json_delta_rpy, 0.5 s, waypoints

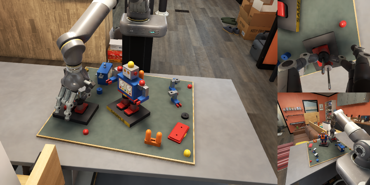R 727 -225 90, -2 -1 -100, 83 -55 -1, 29, tips 0 -28 158, 30 95 176, 0 25 159, -30 99 175. Base. Camera 1499 43 752, -80 -1 -60, -4 100 5

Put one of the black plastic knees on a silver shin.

{"arm": {"position": {"x": -0.1, "y": 0.2, "z": -0.9}, "rotation": {"roll": 0.0, "pitch": -0.1, "yaw": 0.0}, "grip": 0.26, "thumb": {"thumb_x": 0.0, "thumb_y": -6.1, "thumb_z": 0.1}, "index": {"index_x": 0.0, "index_y": -0.3, "index_z": 0.1}, "middle": {"middle_x": 0.0, "middle_y": 5.7, "middle_z": -0.5}, "ring": {"ring_x": 0.0, "ring_y": -0.3, "ring_z": 0.2}}, "base": {"forward": -0.1, "left": 0.0, "turn_left": 0.0}}
